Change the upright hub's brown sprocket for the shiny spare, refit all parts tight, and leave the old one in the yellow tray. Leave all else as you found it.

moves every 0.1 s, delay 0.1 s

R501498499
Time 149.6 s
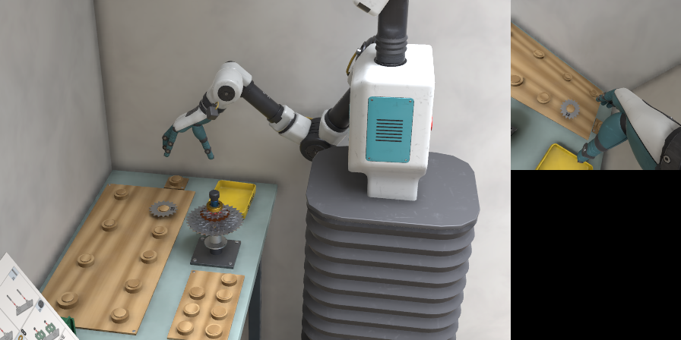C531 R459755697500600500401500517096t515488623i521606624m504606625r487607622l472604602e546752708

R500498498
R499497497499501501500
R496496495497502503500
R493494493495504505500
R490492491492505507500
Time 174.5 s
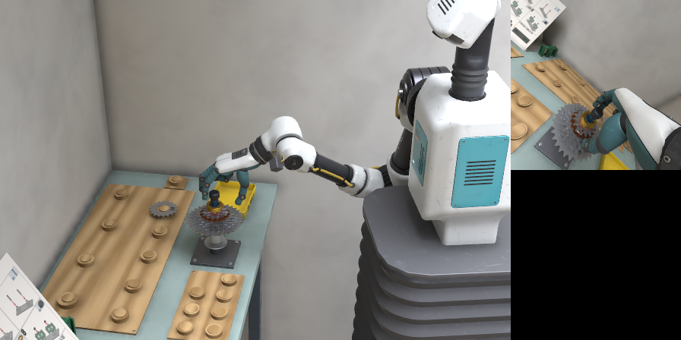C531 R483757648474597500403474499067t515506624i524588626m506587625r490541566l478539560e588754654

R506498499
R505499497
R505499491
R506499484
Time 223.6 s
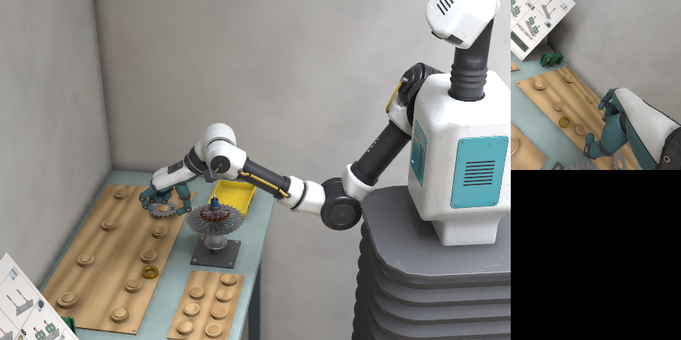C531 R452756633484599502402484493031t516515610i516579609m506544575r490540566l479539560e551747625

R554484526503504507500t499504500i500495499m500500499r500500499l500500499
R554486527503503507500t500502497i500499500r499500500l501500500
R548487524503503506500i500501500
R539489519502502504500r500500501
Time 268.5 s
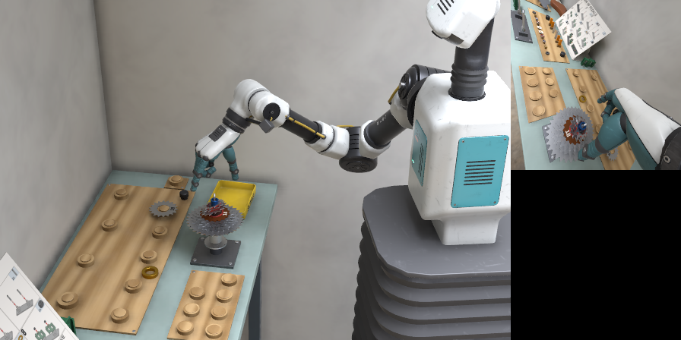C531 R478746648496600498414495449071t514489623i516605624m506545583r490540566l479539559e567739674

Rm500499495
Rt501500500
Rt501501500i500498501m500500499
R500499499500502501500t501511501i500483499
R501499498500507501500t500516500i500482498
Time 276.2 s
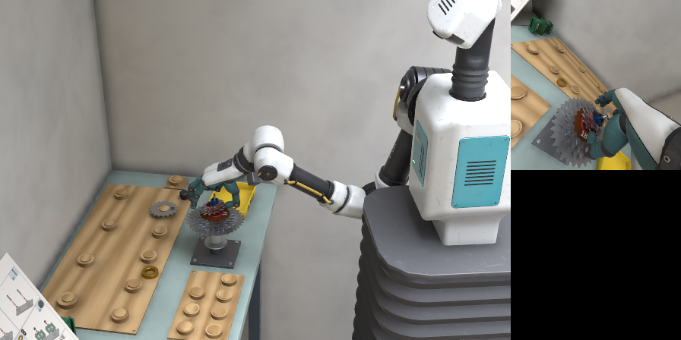C531 R478764648489599512401488509068t516516607i521598626m504600625r490540566l479539560e576757636

hold
hold
R499501499
R500502499
hold
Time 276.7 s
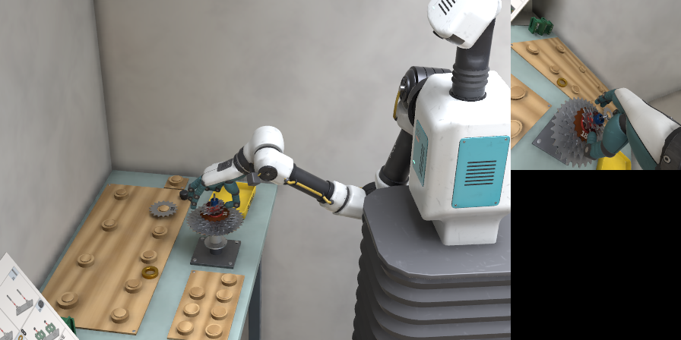C531 R478764648489599512401488509068t516516607i521598626m504600625r490540566l479539560e576757636

R500502499
hold
R499501499
hold
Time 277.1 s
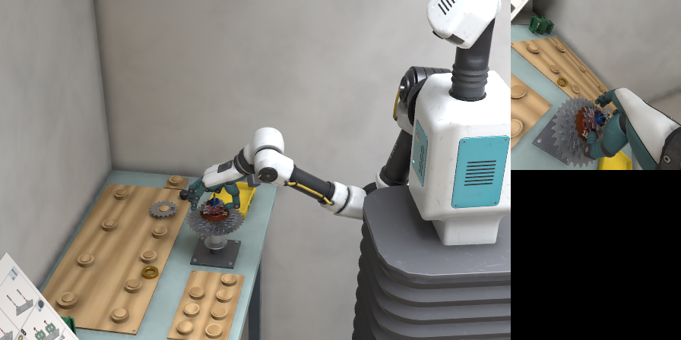C531 R478765648489599512401488509068t516516607i521598626m504600625r490540566l479539560e577757636

hold
hold
hold
hold
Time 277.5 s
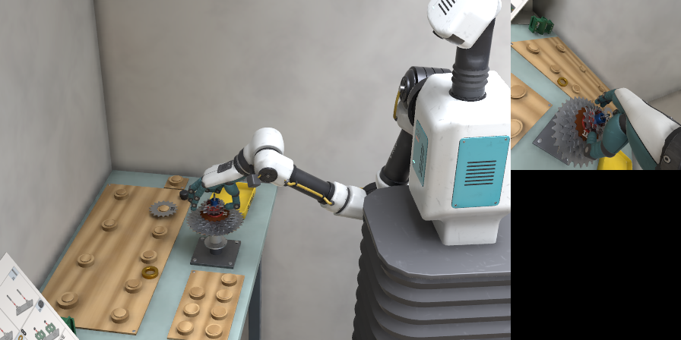C531 R478765648489599512401488509068t516516607i521598626m504600625r490540566l479539560e577757636

hold
hold
hold
hold
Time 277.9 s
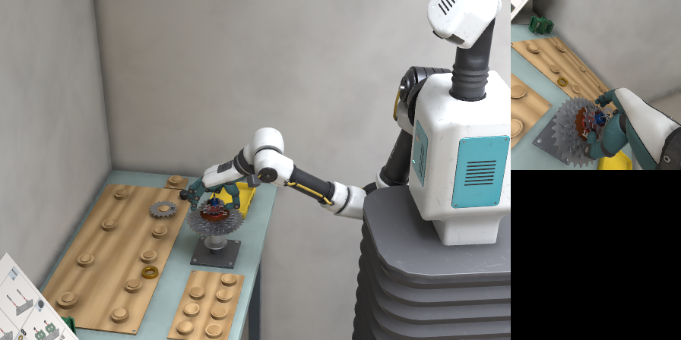C531 R478765648489599512401488509068t516516607i521598626m504600625r490540566l479539560e577757636

hold
hold
hold
hold
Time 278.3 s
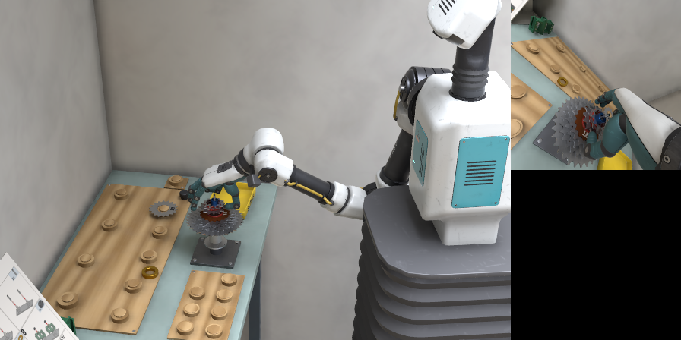C531 R478765648489599512401488509068t516516607i521598626m504600625r490540566l479539560e577757636

hold
hold
hold
hold
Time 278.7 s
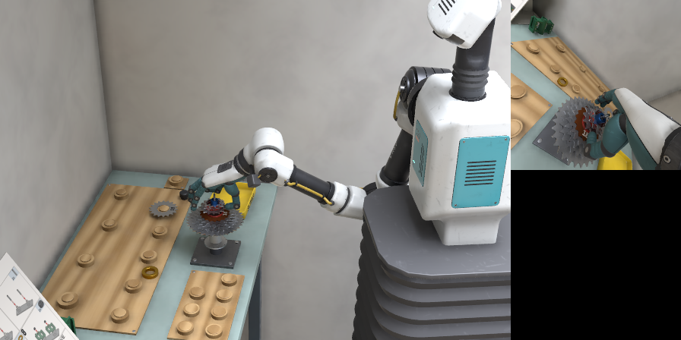C531 R478765648489599512401488509068t516516607i521598626m504600625r490540566l479539560e577757636

hold
R499500500499501499500
R499501500498501498500
hold
R499500499499500499500
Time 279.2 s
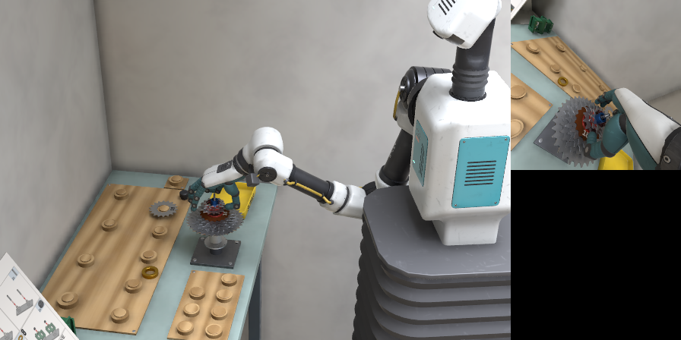C531 R478766648491599510401490510068t516516607i521598626m504600625r490540566l479539560e576756636

hold
hold
hold
Ri500496500m500496500
Ri500494500m500485500
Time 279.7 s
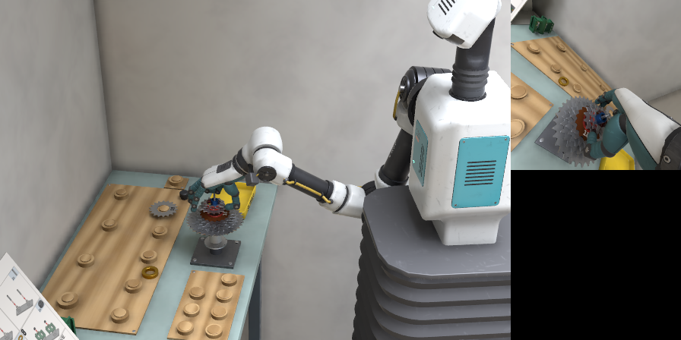C531 R478766648491599509401490510068t516516607i521598626m504600625r490540566l479539560e576756637

Ri500493500m500485500
Ri500493500
Ri500494500
Rm500498500
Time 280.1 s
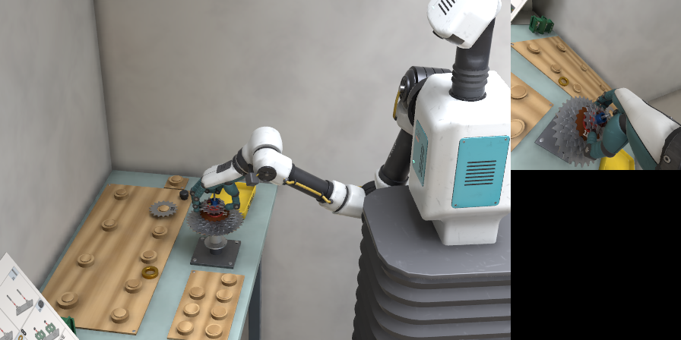C531 R478766648491599509401490510057t516516607i521590626m504586625r490540566l479539560e576756637

Rm500498499
Ri500498499m500499500
Ri500497498
hold
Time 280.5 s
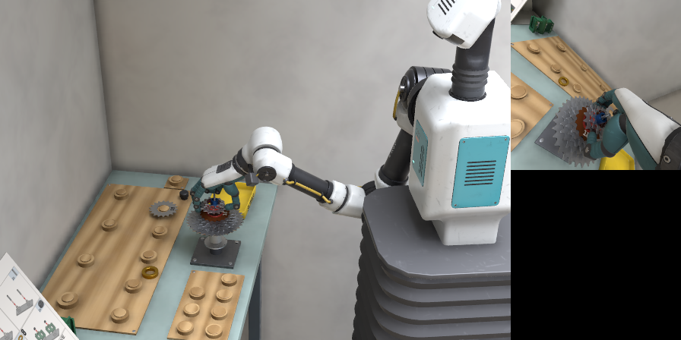C531 R478766648491599509401490510055t516515607i521587626m504584625r490540566l479539560e576756637

hold
R500499499500500499500i500500501
R502498499i500500502
hold
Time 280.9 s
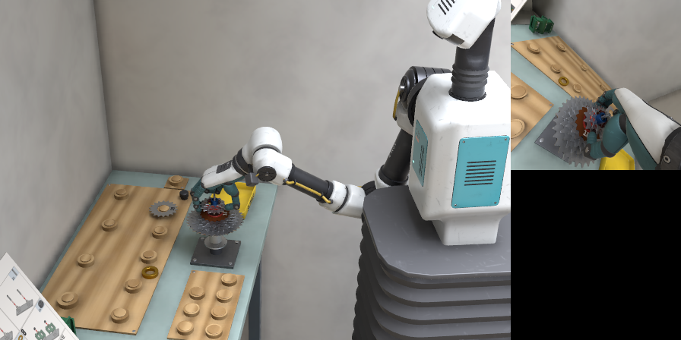C531 R478766648491599509401490510054t516516607i521586624m504584625r490540566l479539560e576756637

R503497499500500499500
R503497498500500498500i500499500m500501500
R503496498m500501499
hold
